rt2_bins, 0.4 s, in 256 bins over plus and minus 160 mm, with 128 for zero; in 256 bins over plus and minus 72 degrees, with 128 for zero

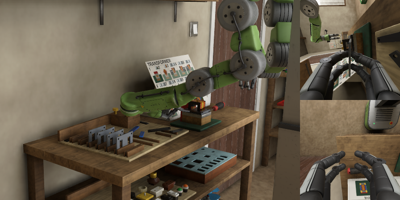R 333 -497 136, 0 0 -100, 0 100 0, 22, tips 18 -19 146, 18 19 147, -18 19 147, -18 -19 146. L 439 23 106, -13 -97 -21, 15 19 -97, 0, tips 18 6 145, 18 -8 146, -18 -7 146, -18 7 146. Base. Camera -526 1487 536, 58 -78 -22, -80 -60 2

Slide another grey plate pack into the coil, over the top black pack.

0 128 128 128 128 128 128 210 128 128 128 128 128 128 128 128 128 128 128 128 109 97 113 117 141 140 255 128 128 128 128 128 128 128 128 128 128 128 128 128 128 128
